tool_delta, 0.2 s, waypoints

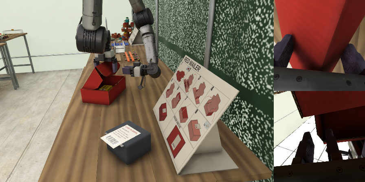R -81 353 1164, -94 4 34, -34 -3 -94, 25. L -182 319 1085, 0 100 0, 95 0 -30, 94. Base. Camera 1277, -2 39 92, 100 4 0

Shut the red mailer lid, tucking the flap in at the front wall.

R499500483500500500500 L500500502500500500499 B500500499
